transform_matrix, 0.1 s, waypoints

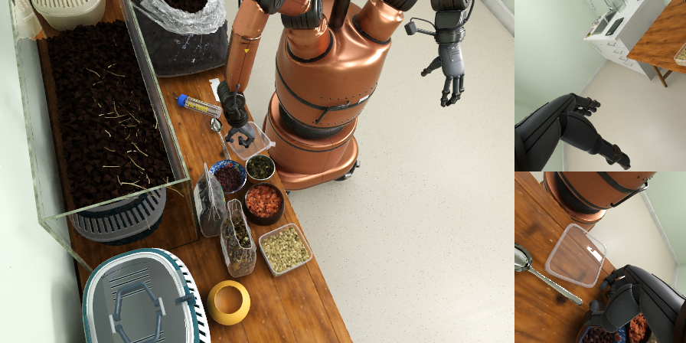R 257 -455 73, 7 -45 -89, 21 88 -43, 13, tips 14 21 90, 14 58 91, 5 36 63, -8 34 55. L 462 -13 416, 0 0 -100, -100 0 0, 81, tips 13 10 103, 18 -89 104, 3 -89 105, -11 -90 102. Camera 929 -712 1180, -44 23 -87, 35 93 7
right matrix: -0.974 0.215 0.067 0.257 0.163 0.878 -0.450 -0.455 -0.155 -0.428 -0.890 0.073; gripper: 0.013; thumb: 0.014 0.021 0.090; index: 0.014 0.058 0.091; middle: 0.005 0.036 0.063; ring: -0.008 0.034 0.055
left matrix: -0.002 -1.000 -0.001 0.462 -1.000 0.002 -0.002 -0.013 0.002 0.001 -1.000 0.416; gripper: 0.081; thumb: 0.013 0.010 0.103; index: 0.018 -0.089 0.104; middle: 0.003 -0.089 0.105; ring: -0.011 -0.090 0.102

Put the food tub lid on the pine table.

right matrix: -0.996 0.086 0.038 0.239 0.073 0.961 -0.266 -0.471 -0.060 -0.262 -0.963 0.057; index: 0.014 0.057 0.091; middle: 0.005 0.036 0.062
left matrix: -0.002 -1.000 -0.001 0.463 -1.000 0.002 -0.002 -0.013 0.002 0.001 -1.000 0.416
